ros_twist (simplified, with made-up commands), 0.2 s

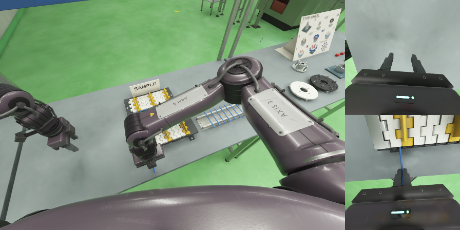R 300 71 56, 1 0 -100, 29 -96 0, 3. L 394 397 112, 0 0 -100, 95 32 0, 50. Base. Camera 126 -3 668, 56 -5 -83, -8 -100 0

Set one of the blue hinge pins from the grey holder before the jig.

right_twist: {linear: {x: 0.008, y: 0.003, z: 0.001}, angular: {x: 0.00, y: 0.00, z: 0.00}}
right_gripper: {position: 0.000}
left_twist: {linear: {x: 0.000, y: 0.000, z: 0.000}, angular: {x: 0.00, y: 0.00, z: 0.00}}
left_gripper: {position: 0.050}
cmd_vel: {linear: {x: 0.000, y: 0.000}, angular: {z: 0.00}}
